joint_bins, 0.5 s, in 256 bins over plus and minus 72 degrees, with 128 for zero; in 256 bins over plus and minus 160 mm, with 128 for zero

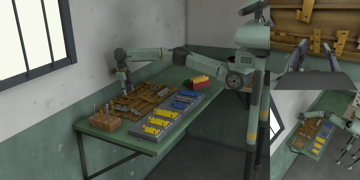R joints 9 103 -95 51 -84 101 39, 866 154 69, -1 -17 -98, -4 98 -17, 50. Torso joints 617. Base. Camera -169 1510 768, 54 -75 -38, -83 -56 -6

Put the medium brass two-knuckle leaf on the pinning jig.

128 127 128 128 128 127 128 106 128 128 128 128
